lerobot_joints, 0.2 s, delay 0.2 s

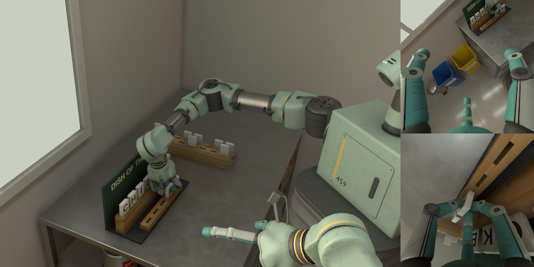R joints 77 63 -94 89 121 -117 118, 411 -479 68, -31 -19 -93, 62 -79 -4, 13, tips 0 -19 147, 9 8 145, -9 8 146. L joints 73 41 -44 119 -118 91 -107, 491 69 363, 30 -70 -65, -90 -44 5, 142, tips 0 82 147, 71 -41 147, -71 -41 147. Torso joints 451. Base. Camera 840 519 991, -40 -74 -54, -89 44 6
{"right_j1.pos": 76.5, "right_j2.pos": 62.8, "right_j3.pos": -93.7, "right_j4.pos": 88.8, "right_j5.pos": 121.4, "right_j6.pos": -117.0, "right_j7.pos": 117.9, "right_grip.pos": 9, "right_thumb_x.pos": 0.0, "right_thumb_y.pos": -19.3, "right_thumb_z.pos": 146.9, "right_index_x.pos": 9.3, "right_index_y.pos": 7.9, "right_index_z.pos": 145.3, "right_middle_x.pos": -9.2, "right_middle_y.pos": 7.8, "right_middle_z.pos": 145.8, "left_j1.pos": 72.9, "left_j2.pos": 41.4, "left_j3.pos": -44.5, "left_j4.pos": 118.7, "left_j5.pos": -117.7, "left_j6.pos": 90.8, "left_j7.pos": -107.4, "left_grip.pos": 100, "left_thumb_x.pos": 0.0, "left_thumb_y.pos": 82.0, "left_thumb_z.pos": 146.6, "left_index_x.pos": 71.1, "left_index_y.pos": -41.0, "left_index_z.pos": 146.5, "left_middle_x.pos": -71.1, "left_middle_y.pos": -41.1, "left_middle_z.pos": 146.5, "t1.pos": 451.5, "forward.pos": 0.0, "left.pos": 0.0, "turn_left.pos": 0.0}

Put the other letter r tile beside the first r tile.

{"right_j1.pos": 81.8, "right_j2.pos": 67.5, "right_j3.pos": -94.6, "right_j4.pos": 98.0, "right_j5.pos": 125.3, "right_j6.pos": -123.1, "right_j7.pos": 119.3, "right_grip.pos": 20, "right_thumb_x.pos": 0.0, "right_thumb_y.pos": -23.5, "right_thumb_z.pos": 146.8, "right_index_x.pos": 19.4, "right_index_y.pos": 11.2, "right_index_z.pos": 146.3, "right_middle_x.pos": -18.5, "right_middle_y.pos": 11.2, "right_middle_z.pos": 146.8, "left_j1.pos": 73.0, "left_j2.pos": 41.4, "left_j3.pos": -44.4, "left_j4.pos": 118.8, "left_j5.pos": -117.7, "left_j6.pos": 90.8, "left_j7.pos": -107.3, "left_grip.pos": 100, "left_thumb_x.pos": 0.0, "left_thumb_y.pos": 82.0, "left_thumb_z.pos": 146.6, "left_index_x.pos": 71.1, "left_index_y.pos": -41.0, "left_index_z.pos": 146.5, "left_middle_x.pos": -71.1, "left_middle_y.pos": -41.1, "left_middle_z.pos": 146.5, "t1.pos": 451.5, "forward.pos": -0.1, "left.pos": 0.0, "turn_left.pos": 0.0}
